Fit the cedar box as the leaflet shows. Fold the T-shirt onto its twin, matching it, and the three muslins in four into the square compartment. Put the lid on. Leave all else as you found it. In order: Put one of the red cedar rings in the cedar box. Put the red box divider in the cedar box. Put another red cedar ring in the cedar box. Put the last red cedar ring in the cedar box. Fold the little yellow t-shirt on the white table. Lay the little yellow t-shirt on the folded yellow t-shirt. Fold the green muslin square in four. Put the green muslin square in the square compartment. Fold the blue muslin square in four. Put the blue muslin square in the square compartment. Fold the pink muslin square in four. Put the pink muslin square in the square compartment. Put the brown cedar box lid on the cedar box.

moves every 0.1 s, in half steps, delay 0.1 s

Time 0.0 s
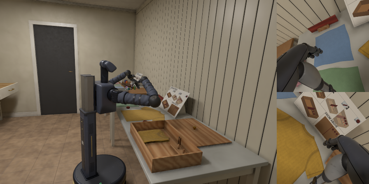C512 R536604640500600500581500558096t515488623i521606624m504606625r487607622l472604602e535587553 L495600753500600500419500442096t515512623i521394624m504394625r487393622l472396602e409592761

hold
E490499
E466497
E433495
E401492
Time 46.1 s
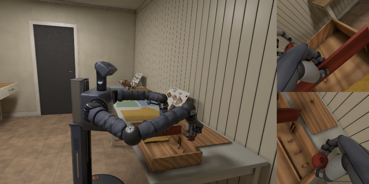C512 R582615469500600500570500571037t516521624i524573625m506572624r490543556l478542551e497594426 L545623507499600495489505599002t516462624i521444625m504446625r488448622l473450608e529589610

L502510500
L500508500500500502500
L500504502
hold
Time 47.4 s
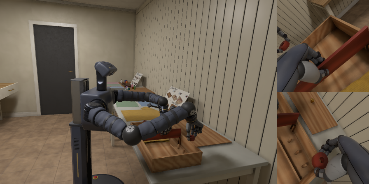C512 R582615469500600500570500571037t516521624i524573625m506572624r490543556l478542551e497594426 L546629507497600494489506599002t516462624i521444625m504446625r488448622l473450608e528592610

L500516502
L500518502e500504500
L500520500e500504500
L500520500e499506504
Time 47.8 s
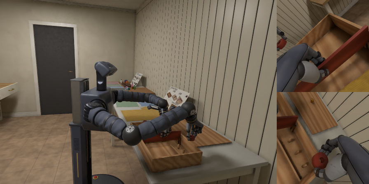C512 R581615469500600500570500571037t516521624i524573625m506572624r490543556l478542551e497594426 L546634507497600494489506599002t516462624i521444625m504446625r488448622l474451609e528594611

L500520502r500503499l499501499
L500520502
L500520502
L500516502
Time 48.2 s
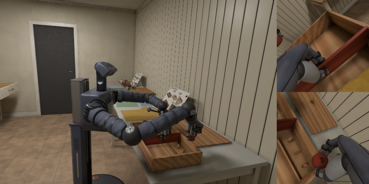C512 R582615469500600500570500571037t516521624i524573625m506572624r490543556l478542551e497594426 L546638506497600494489506599002t516462624i521444625m504446625r488449622l473451608e528596611

L500512502500502502500
hold
hold
hold
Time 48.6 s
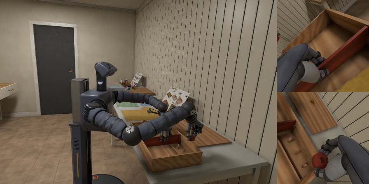C512 R582615469500600500570500571037t516521624i524573625m506572624r490543556l478542551e497594426 L546640506497600494490506599002t516462624i521444625m504446625r488449622l473451608e528597611

L499502504
L499504504
L498506502
L498508502i498525487r501504498l500500501
L501510504
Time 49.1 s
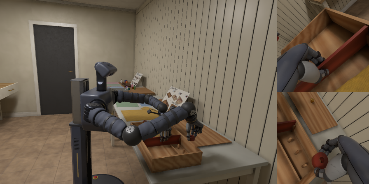C512 R582615469500600500570500571037t516521624i524573625m506572624r490543556l478542551e497594426 L546641506497600494490506599002t516462624i521444625m504446625r488449622l473451608e528598611

L501510504
L501508504
L501508504
L499508504
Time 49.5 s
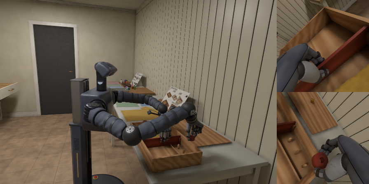C512 R581615469500600500570500571037t516521624i524573625m506572624r490543556l478542551e497594426 L546643506497600494490506599002t516462624i521444625m504446625r488449621l473450609e528599611

hold
L501506504
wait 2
L500508502
L500510502
L499512504
L501514504t501470486r500503499l500500499
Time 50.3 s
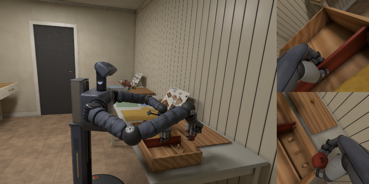C512 R581615469500600500570500571037t516521624i524573625m506572624r490543556l478542551e497594426 L546643506497600493490506599002t516462624i521444625m504446625r488449621l473450609e528599611

L501516504
L501518504
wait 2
L501516504
L501514504
L500510502
R502500502 L500504502
L501500504
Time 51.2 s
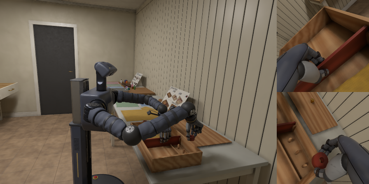C512 R581615469500600500570500571037t516521624i524573625m506572624r490543556l478542551e497595426 L546643506497600494490506599002t516462624i521444625m504446626r487448622l473450608e528599611

L500498502
L500496502m500506497r501505498l500501500
L501494504
hold
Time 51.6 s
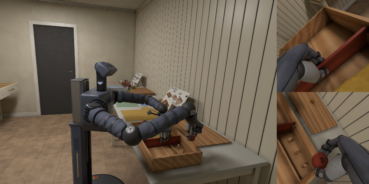C512 R582615469500600500570500571037t516521624i524573625m506572624r490543556l478542551e497594426 L546642506496600494490505599002t516462624i521444625m503446626r488449622l472450608e528599610

hold
L501498504t500477490i499519491m501504498r501503499
Rt500514497m500494499 L500502502t500492498i500507498m500501500r500501500
Lt500501500i499499500m500499500r500499500l500499500
Lt500502500i499498500m500498500r500498500l499498500
Rt500509499i500496500m500495499 Lt500503499i499497499m500497499r500496500l500497500
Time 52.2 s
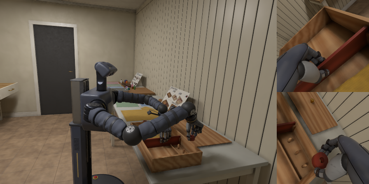C512 R582615469500600500570500571037t515521624i524573625m506573625r490543556l478542551e497594427 L546643506497600494490506599005t516463625i521442626m503445626r488447622l472450609e528599611

Lt500504500i500497500m500496500r500496500l500495500
Rt500509498 Lt499508500i500491500m500491500r500492499l500485501
Li500493500r500492499
Li500497500r500492500l500491500
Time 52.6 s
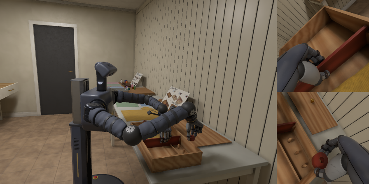C512 R582615469500600500570500571037t515520624i524573626m506573625r490543556l478542551e497594427 L546643507496600494490506599014t516468624i521437626m503440626r488443622l472443609e528599611

Lt500501500l500496500
Lr500497500
Lm501500500
L498498500t500503500i500497500m501497500r500496500l500496500
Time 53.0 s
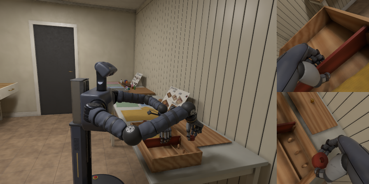C512 R582615469500600500570500571037t515521624i524573626m506573625r490543556l478542551e497594427 L546643507496600494490506599023t515472624i521434626m504434626r488434621l472433609e528599611

L498486500t500512500i500488500m500488500r500489500l500488500
Rt502509499 L500470502t500514500i500487500m500487500r500488500l500487500
L500452500t500510500r500490500l500490500
L500438500e502466502
